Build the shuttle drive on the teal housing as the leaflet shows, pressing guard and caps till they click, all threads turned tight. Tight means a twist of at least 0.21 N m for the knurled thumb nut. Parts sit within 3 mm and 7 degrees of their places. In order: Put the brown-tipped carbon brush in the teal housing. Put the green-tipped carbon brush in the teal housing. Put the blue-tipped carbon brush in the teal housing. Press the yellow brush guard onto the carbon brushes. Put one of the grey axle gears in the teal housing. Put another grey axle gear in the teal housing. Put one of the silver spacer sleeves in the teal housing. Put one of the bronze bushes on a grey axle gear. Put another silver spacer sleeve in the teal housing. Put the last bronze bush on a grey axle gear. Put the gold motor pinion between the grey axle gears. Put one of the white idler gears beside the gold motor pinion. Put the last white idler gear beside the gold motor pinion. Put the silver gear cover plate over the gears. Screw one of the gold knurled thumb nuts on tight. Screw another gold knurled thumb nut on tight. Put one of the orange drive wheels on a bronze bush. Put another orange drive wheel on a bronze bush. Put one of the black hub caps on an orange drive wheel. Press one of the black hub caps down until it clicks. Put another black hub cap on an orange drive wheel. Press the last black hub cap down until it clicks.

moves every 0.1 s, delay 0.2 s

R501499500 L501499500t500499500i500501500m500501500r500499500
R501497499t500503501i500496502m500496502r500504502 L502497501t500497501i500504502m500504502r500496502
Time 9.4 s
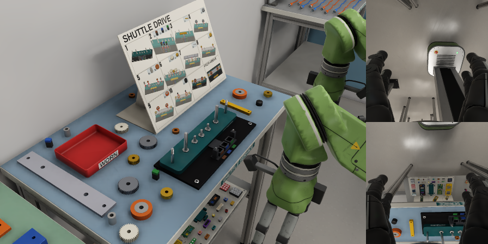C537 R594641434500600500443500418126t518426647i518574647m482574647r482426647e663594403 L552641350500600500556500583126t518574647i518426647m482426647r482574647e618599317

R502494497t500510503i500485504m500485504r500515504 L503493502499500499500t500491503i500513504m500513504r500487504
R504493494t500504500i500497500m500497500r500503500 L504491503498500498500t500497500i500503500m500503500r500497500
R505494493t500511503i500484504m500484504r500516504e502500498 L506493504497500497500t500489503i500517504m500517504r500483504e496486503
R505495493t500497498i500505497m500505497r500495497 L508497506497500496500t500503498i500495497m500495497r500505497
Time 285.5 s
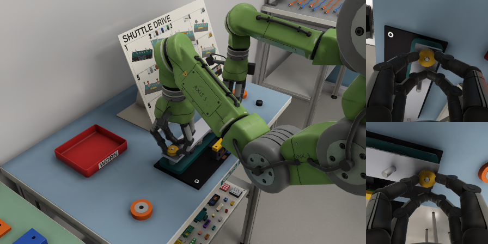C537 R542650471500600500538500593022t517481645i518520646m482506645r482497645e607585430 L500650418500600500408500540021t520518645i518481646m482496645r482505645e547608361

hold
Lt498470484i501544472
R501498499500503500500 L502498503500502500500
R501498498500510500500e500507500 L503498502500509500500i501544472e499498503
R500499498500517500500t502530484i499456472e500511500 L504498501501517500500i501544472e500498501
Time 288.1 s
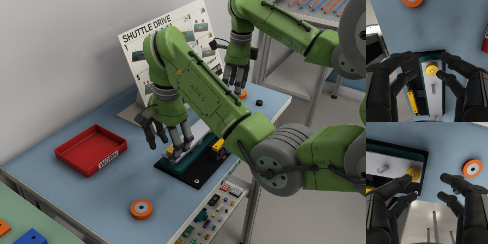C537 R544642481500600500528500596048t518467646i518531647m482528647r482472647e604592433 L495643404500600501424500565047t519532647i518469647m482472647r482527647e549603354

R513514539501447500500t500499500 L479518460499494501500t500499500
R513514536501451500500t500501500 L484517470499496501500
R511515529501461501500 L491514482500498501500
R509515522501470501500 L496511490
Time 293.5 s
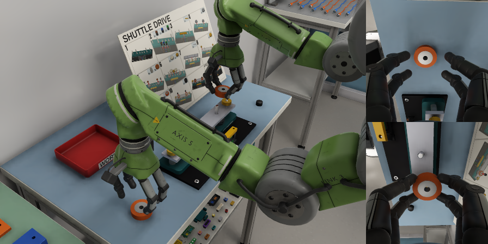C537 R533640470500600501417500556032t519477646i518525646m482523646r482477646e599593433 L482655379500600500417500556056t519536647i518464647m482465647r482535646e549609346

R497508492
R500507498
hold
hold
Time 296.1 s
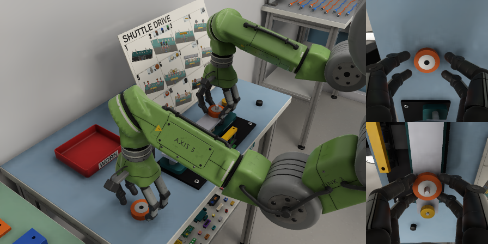C537 R530650461500600499417500556036t519475646i518527647m482525646r482475647e600597430 L482661379500600501417500556056t519536647i518464647m482465647r482535646e551612346

R501487500t500491500i500508500m500510500r500490500 L501501500t500495500i500505500m500505500
R505483504500496500500t500493500i500505500m500508500r500493500 Lt500495500i500505500m500505500r500495500
R511484510500492500500t499500500i500499500m500501500r500499500 Lt500495500i500505500m500505500r500495500
R521488520500483500500 Lt500495500i500505500m500505500r500495500
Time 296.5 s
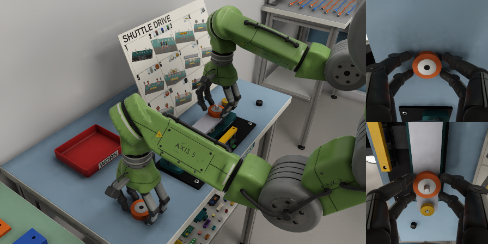C537 R530648461499600499417500556047t519469647i518532647m482530646r482470647e600596430 L482664379500600500417500556048t519532647i518468647m482468647r482532647e551612346

R531493530500475500500r500503500 Lt500495500i500505500m500506500r500495500
R539499538500469499500t500505500i500495500m500495500r500505500 Lt500495500i500505500m500506500r500495500
R543502543500466499500t500505500i500495500r500505500e510513507 Lt500495500i500505500m500506500r500495500e499499500
R544506544501465500500t500505500i500495500m500495500r500505500 Lt500499500i500502500m500502500r500499500
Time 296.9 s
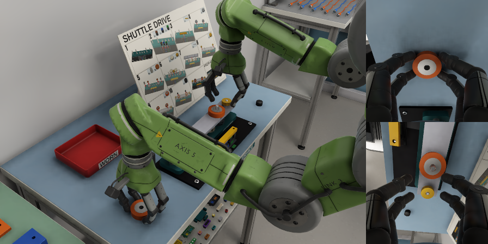C537 R537643469499600499407500536047t518469647i518531647m482531646r482468647e603596431 L482664379500600501417500556037t519526647i518473647m482474647r482526647e551612346

R542508543501466500500t500501500i500498500m500499500r500502500 Lt500494498i500509497m500510497r500491497
R538511538501469499500t500505499i500493498m500493499r500507498 Lt500489496i500517494m500518494r500484495
R533513532501473499500t500502500i500498500m500498500r500502500 Lt500485495i500521493m500522492r500479493
R525516525501479500500t500504499i500495499m500495499r500505499 Lr500480493
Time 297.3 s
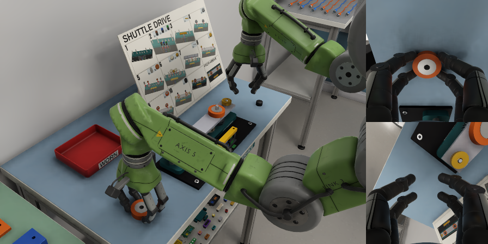C537 R554645487499600499401499489036t518474647i518526647m482527646r482474647e607601434 L482664379500600501417500556033t519524647i518475647m482475647r482525647e551612346

R518518517501486500500t500499501i500502501m500501501r500499501
R510516509501492500500
R505511503r500498501
R502505501i500501500
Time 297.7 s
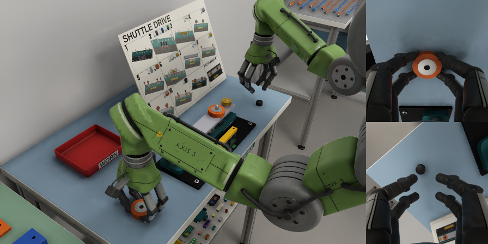C537 R565652498500600499409499459029t518477646i518522646m482523646r482478646e609606437 L482664379500600501417500556030t519523646i518477646m482477647r482524646e551612345

hold
R500500499
hold
L501498500
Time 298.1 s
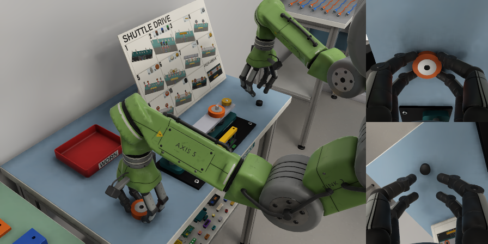C537 R566655499500600500410500456033t518475647i518524647m482524647r482476647e609607437 L482664379500600501417500556030t519523646i518477646m482477647r482524646e551612346

L501491500
L503483503
L508472515500499500500
L516465530
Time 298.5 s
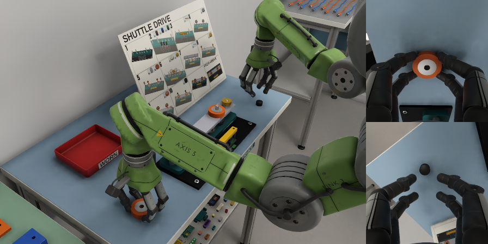C537 R565655499500600500410500457033t518475647i518524646m482524647r482476647e609607437 L482663379500600500417500557030t519523646i518477646m482477647r482524646e551612346

L523465543
L528469552
L531474557
L531476558
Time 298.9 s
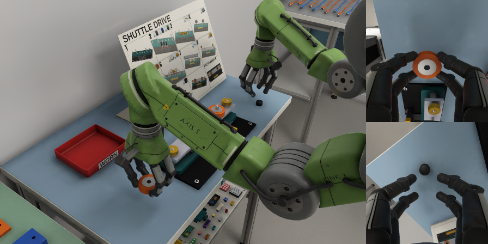C537 R566655499500600500410500457033t518475647i518524646m482524647r482476647e609607437 L488650390499600500417499556030t519523646i518477646m482477647r482523646e550607349

L530480556
L528484552
R501499499 L524492543
L518498533
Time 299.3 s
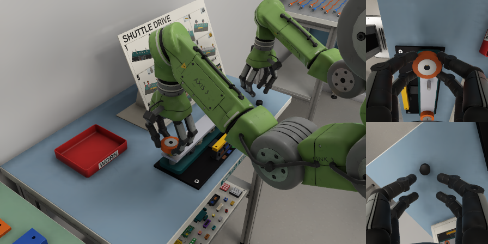C537 R566655499500600500410500457033t518475647i518524646m482524647r482476647e609607437 L499641413499600500417500556030t519523646i518477646m482477647r482523646e549600358

L511505519
L505508507
L501506499
L500502498
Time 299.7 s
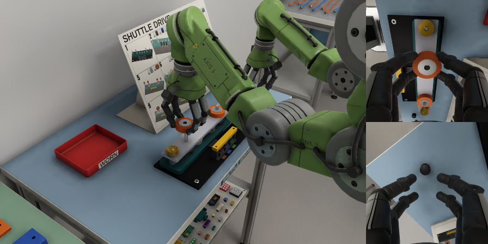C537 R566655499500600500410500457033t518475647i518524646m482524647r482476647e609607437 L506640428500600500417500556030t519523646i518477646m482477647r482523646e548597366

hold
hold
L502499498
L503500497
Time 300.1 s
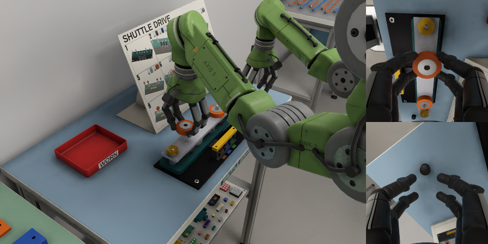C537 R566655499500600500410500457033t518475647i518524646m482524647r482476647e609607437 L507642428500600500417500556030t519523646i518477646m482477647r482523646e548598365

L502501497
L501503498
L500505499
L500508499
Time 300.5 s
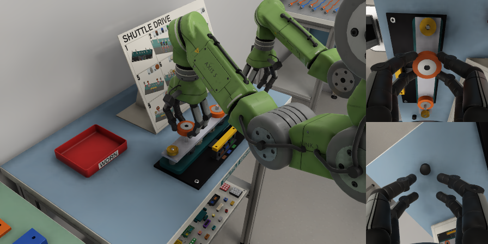C537 R566655499500600500410500457033t518475647i518524646m482524647r482476647e609607437 L507642427500600500417500556030t519523646i518477646m482477647r482523646e548598365

L500515498
L501519499501500501500
L501516499
L501508499
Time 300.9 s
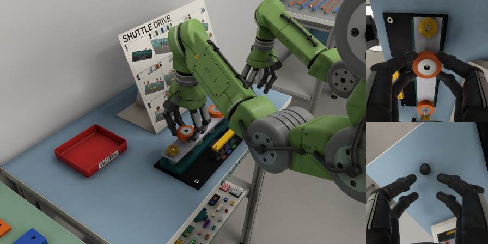C537 R566655499500600500410500457033t518475647i518524646m482524647r482476647e609607437 L507647427500600500417500556030t519523646i518477646m482477647r482523646e548600364

hold
hold
Le498504503
hold
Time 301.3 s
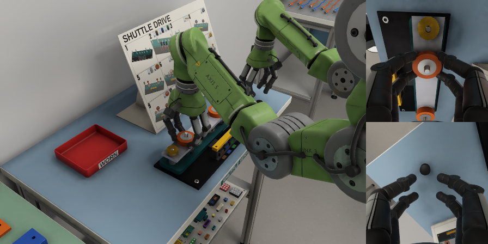C537 R566655499500600500410500457033t518475647i518524646m482524647r482476647e609607437 L507650427499600501417499556030t519523646i518477646m482477647r482523646e549602363

hold
R502503498 L500500499t499490496i501514495m501515495r501485495
R504509497 L500501499t500497499i500505499m500505499r500495499
R504516498 Lt500501500i500499500m500499500r500501500
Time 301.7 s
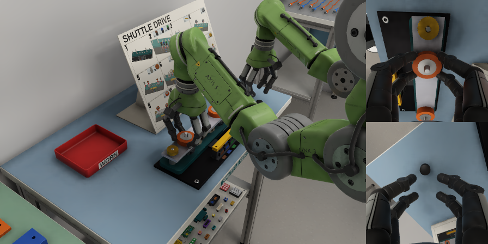C537 R566655499500600500410500457033t518475647i518524646m482524647r482476647e609607437 L507650427499600501417499556030t519523646i518477646m482477647r482523646e549603363

R502519499 L501501499t500501500i500499500m500499500r500501500
R501516499 L501500499t500502500i500499500m500498500r500501500
R500511499t500504500i500498500m500497500r500503500 L501499499t500502500i500498500m500498500r500502500
R500505499t500506500i500495500m500494500r500505500 L500493499t500505500i500494500m500494500r500506500
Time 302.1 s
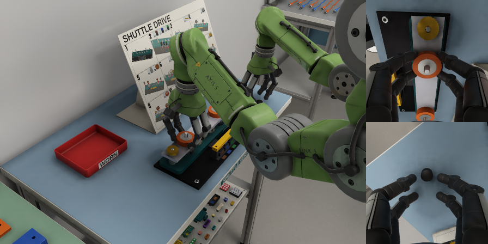C537 R567662499500600500410500457033t518475647i518524646m482524647r482476647e610609436 L507651427499600501417499556034t519525647i518475647m482475647r482525647e549603363

Rt500506500r500505500 L500487498t500508500i500490500m500492500r500509500
Rt500506500i500495500m500494500r500505500 L497483492500498500500i500493500r500507500
Rt500506500i500495500m500494500r500506500 L493484483500494500500r500503500
R500500498t500506500i500495500m500494500r500506500 L486487468500488499500r500501500
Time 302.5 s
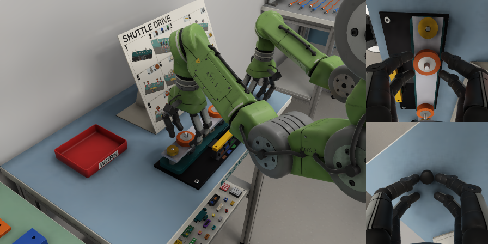C537 R567664499500600500410500457023t518482647i518520646m482519647r482480647e610610436 L507647427499600501417499556048t519532647i518468647m482469647r482532647e549602364

Rt500501499i500501500m500494500r500506500 L479490455499483499500
Ri500501500m500494500r500506500 L474494446499479500500
Rm500494500r500506500 L472496442499478500500
Rm500494500r500506500 L472498440500477500500
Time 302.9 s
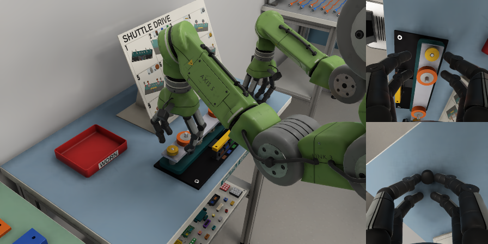C537 R567664499500600500410500457020t518484647i518519647m482512647r482486647e610610436 L501642413500600501408499540052t519534647i518466647m482466647r482534647e550600358

Rm500494500r500506500 L472498441499477500500
Ri500498499m500498499r500504499 L473500441499477500500
Rt500505499i500492498m500494497r500506497 L473500441499477500500
Rt500509497i500486495m500488493r500512494 L472501441499477500500
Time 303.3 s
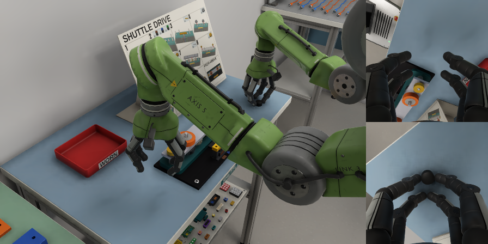C537 R567664498500600500410500457020t518484647i518520647m482507647r482492647e610610435 L490641389500600501400500508052t519534647i518466647m482466647r482534647e552600348

Rt500512495i500482493m500484491r500515492 L472502442499477500500
L474503445499478500500
Rt500512495i500484494m500484492 L477504449499480500500
Rr500515493 L481506458499484501500
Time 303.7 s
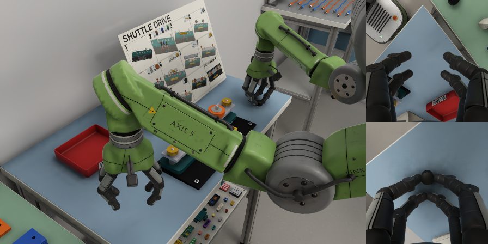C537 R567664498500600500410500457016t518486646i518517646m482505645r482494646e610610435 L479642366500600501403501476052t519534647i518466647m482466647r482534647e550599344

Rm500485493 L485507468499488501500
L491508480499492501500
L495507488
hold
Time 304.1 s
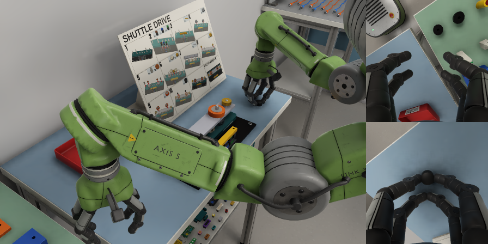C537 R567664498500600500410500457016t518486646i518517646m482505646r482494646e610610435 L472645350500600501410501456052t519534647i518466647m482466647r482534647e546600341

L500501498500499500500
hold
hold
R500492499
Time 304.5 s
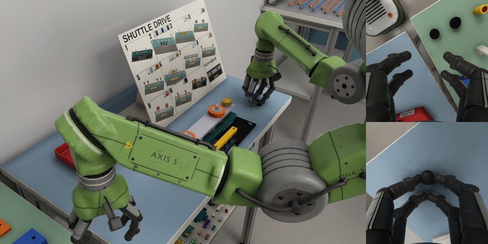C537 R567664498500600500410500457016t518486646i518517646m482505646r482494646e610610435 L471647348500600501411501454052t519534647i518466647m482466647r482534647e546600341

R497485497
R486476488
R475472478
R463470469
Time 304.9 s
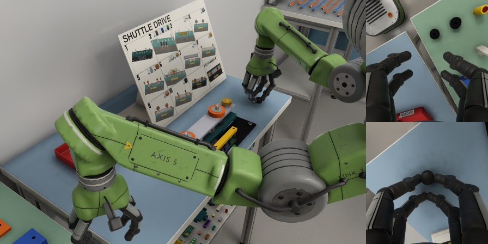C537 R566660498500600500410500457016t518486646i518517646m482505646r482494646e610609436 L471647348500600501411501454052t519534647i518466647m482466647r482534647e546600341

R456471464
R452472461e481486500
R452474461e479486501
R454478462499499500500
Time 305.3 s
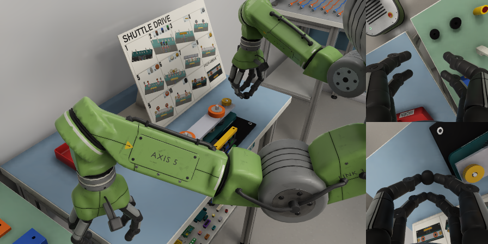C537 R550648485500600501410500457016t518486646i518517646m482505646r482494646e607604434 L471647348500600501411501454052t519534647i518466647m482466647r482534647e546600341

R459482465
R466490471499500500500
R474496478
R486504487
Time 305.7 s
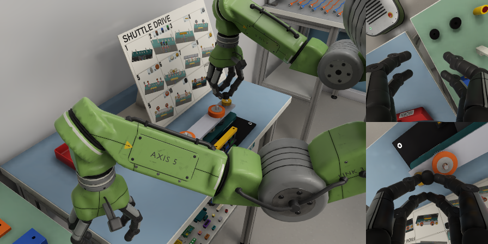C537 R532640470501600501410501456016t518486646i518517646m482505646r482494646e598598434 L471647348500600501411501454052t519534647i518466647m482466647r482534647e546600341

R496508495
R500507499
hold
hold
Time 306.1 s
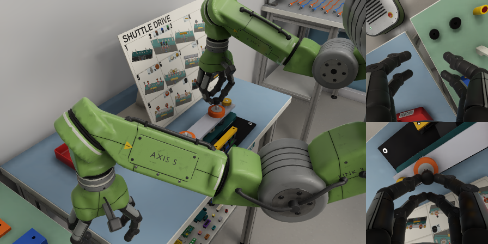C537 R527642465501600500410501456016t518486646i518517646m482505646r482494646e594597433 L471647348500600501411501454052t519534647i518466647m482466647r482534647e546600341

hold
hold
R504500499
R506500499499500501500
hold
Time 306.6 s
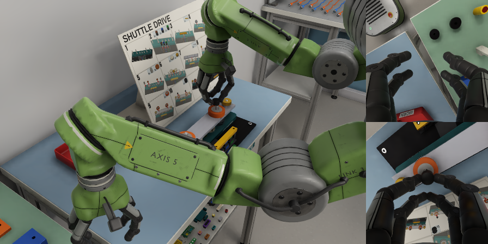C537 R527642465500600500410500456016t518486646i518517646m482505646r482494646e594598433 L471647348500600501411501454052t519534647i518466647m482466647r482534647e546600341

R502501500
R501505500
R501508500
R501508500
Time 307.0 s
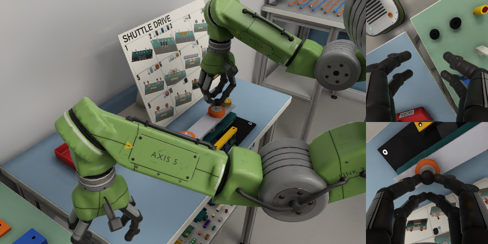C537 R528643465500600499410499456016t518486646i518517646m482505646r482494646e595598433 L471647348500600501411501454052t519534647i518466647m482466647r482534647e546600341

R501506500
hold
hold
hold
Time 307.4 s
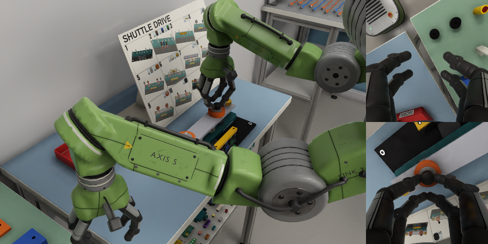C537 R528646465500600499410499456016t518486646i518517646m482505646r482494646e596600433 L471647348500600501411501454052t519534647i518466647m482466647r482534647e546600341

hold
Rt500509497i500488497m500488495r500511495
Rt500503499i500496499m500496498r500504498
Rt500499500i500500499m500501500r500499500
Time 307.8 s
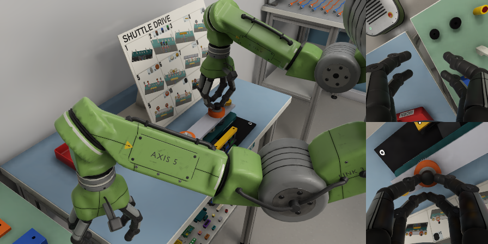C537 R528646465500600499410499456016t518486646i518517646m482505646r482494646e596600433 L471647348500600501411501454052t519534647i518466647m482466647r482534647e546600341

Rt500499500i500501500m500501500r500499500
Rt500498500i500501500m500502500r500498500
Rt500498500i500502500m500502500r500498500
Rt500494500i500505500m500507500r500493500
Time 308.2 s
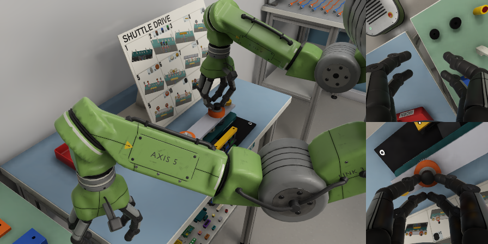C537 R528646465500600499410499456020t518484646i518519647m482507646r482492646e596600433 L471647348500600501411501454052t519534647i518466647m482466647r482534647e546600341

Rt500493500i500507500m500514500r500487500
Rt500496500i500505500r500488500
Ri500501500m500509500
Rt500503500i500497500m500497500r500503500
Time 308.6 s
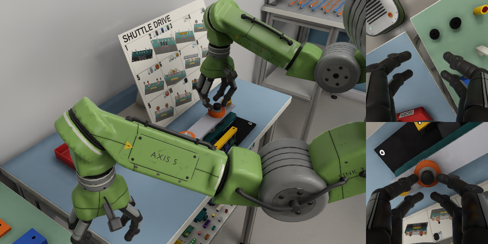C537 R528646465500600499410499456031t518477647i518525647m482516646r482484646e596600433 L471647348500600501411501454052t519534647i518466647m482466647r482534647e546600341

R501494500t500505500i500495500m500496500r500504500
R501489500t500505500i500495500
R501487500t500505500i500495500m500496500r500504500
R502490499t500505500i500495500m500496500r500504500
